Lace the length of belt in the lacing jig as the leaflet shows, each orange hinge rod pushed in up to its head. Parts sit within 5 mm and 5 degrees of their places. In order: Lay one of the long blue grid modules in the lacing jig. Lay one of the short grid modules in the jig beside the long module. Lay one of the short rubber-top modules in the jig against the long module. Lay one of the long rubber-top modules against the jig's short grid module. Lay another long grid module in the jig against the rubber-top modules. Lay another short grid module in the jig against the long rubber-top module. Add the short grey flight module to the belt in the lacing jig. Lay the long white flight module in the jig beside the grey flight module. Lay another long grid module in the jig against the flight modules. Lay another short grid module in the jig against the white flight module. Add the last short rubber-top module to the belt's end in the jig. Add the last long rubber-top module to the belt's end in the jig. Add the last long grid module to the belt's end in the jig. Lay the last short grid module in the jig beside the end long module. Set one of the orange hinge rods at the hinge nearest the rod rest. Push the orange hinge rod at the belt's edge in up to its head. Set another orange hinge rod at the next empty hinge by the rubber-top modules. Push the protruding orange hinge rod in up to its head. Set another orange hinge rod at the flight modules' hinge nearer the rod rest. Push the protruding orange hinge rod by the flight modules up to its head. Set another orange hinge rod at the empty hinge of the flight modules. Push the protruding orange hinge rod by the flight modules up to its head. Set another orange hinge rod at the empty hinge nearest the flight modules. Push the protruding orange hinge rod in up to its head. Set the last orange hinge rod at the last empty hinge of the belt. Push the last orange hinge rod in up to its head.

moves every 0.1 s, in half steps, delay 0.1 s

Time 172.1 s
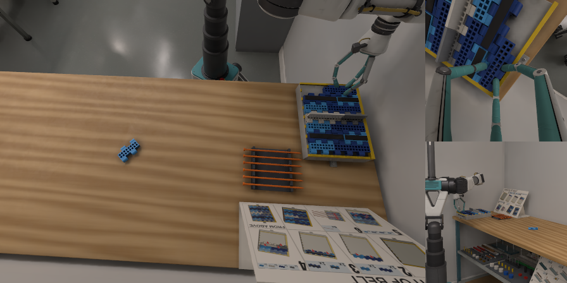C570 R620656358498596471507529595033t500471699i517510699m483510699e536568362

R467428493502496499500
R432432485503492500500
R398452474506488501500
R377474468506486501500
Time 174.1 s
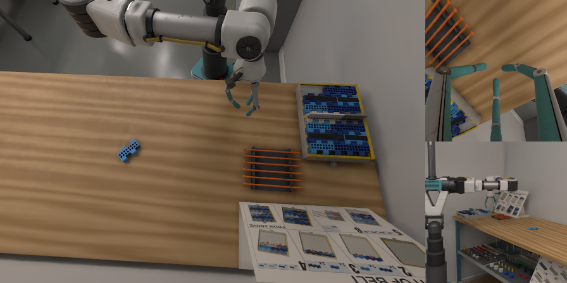C570 R521643331505599486468515593033t500471699i517510699m483510699e432574358

R366496464505486503500e411544571
R366498464505484503500e419542572
R364498465504484505500
R363498463502484503500
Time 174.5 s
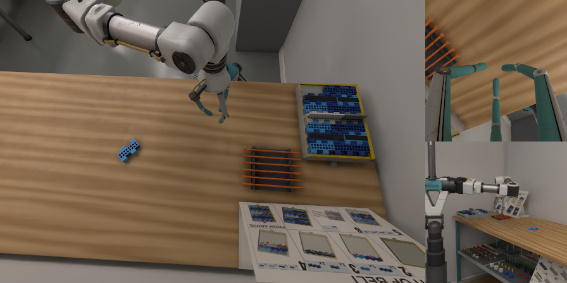C570 R497643324505599490459512591033t500471699i517510699m483510699e416582370

R363498463504484505500
R363496463505484503500e455518556
R364496465505484503500e463516550
R364498465502486503500e468512546
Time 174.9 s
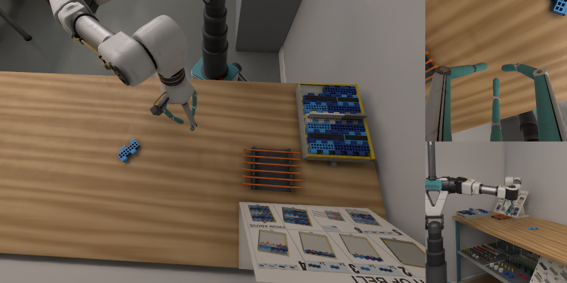C570 R473643318505600493451508587033t500471699i517510699m483510699e406586381

R364498465504484505500e473506540
R366498464504484505500e481502528
R366496464504484505500e485496522
R366498464504484505500e490492513
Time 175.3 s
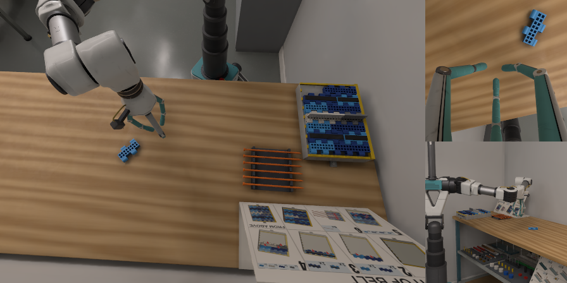C570 R453643312504600496444506582033t500471699i517510699m483510699e401587389

R366498464502486506500e493488508
R370506466502486506500e498494501
R388528469501486504500
R410552477502488503500
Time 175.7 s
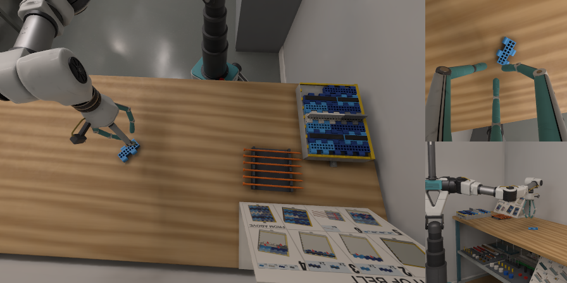C570 R427644305502600499436502577033t500471699i517510699m483510699e399586391

R445568485
R472566494
R492546499
hold
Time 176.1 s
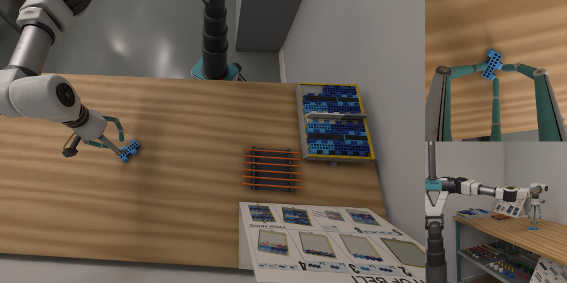C570 R417655303501600500432501574033t500471699i517510699m483510699e399587391

R502504503498500501500
hold
hold
hold
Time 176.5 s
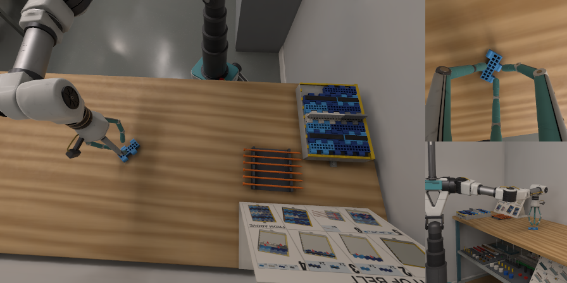C570 R417657303500600500432501574033t500471699i517510699m483510699e399587392

hold
hold
R503496500
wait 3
R504518502e508514491
R503538500e509522493
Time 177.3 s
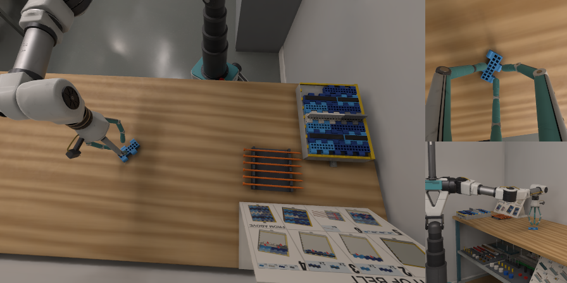C570 R417657302500600500432501574033t500471699i517510699m483510699e399587392

R503550500
R503542500
R502526503
hold
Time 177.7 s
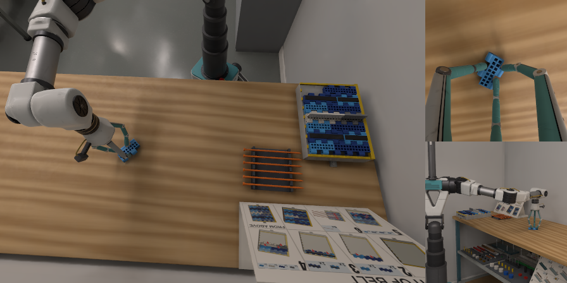C570 R417665302500600500432500574033t500471699i517510699m483510699e400590391

hold
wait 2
Rt500504500i496497500m504498500
R501498502
Rt500504500i496498500
